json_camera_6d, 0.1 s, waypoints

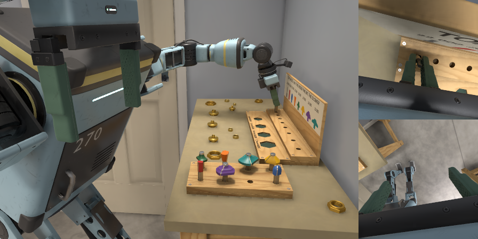R -85 -10 320, 4 94 33, -38 32 -87, 110. L 393 -69 1132, 34 90 28, -13 34 -93, 11. Base. Camera 396, -4 -94 -33
{"right": {"position": [-0.085, -0.010, 0.320], "rotation": [0.923, 0.091, -0.374, -0.383, 0.317, -0.868], "gripper": 0.110}, "left": {"position": [0.393, -0.069, 1.132], "rotation": [0.930, -0.282, -0.235, -0.131, 0.345, -0.930], "gripper": 0.011}, "base": [0.000, 0.000, 0.000]}

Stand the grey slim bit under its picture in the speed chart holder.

{"right": {"position": [-0.085, -0.010, 0.320], "rotation": [0.923, 0.098, -0.372, -0.383, 0.322, -0.866], "gripper": 0.110}, "left": {"position": [0.392, -0.064, 1.132], "rotation": [0.933, -0.275, -0.234, -0.133, 0.341, -0.931], "gripper": 0.000}, "base": [0.000, 0.000, 0.000]}
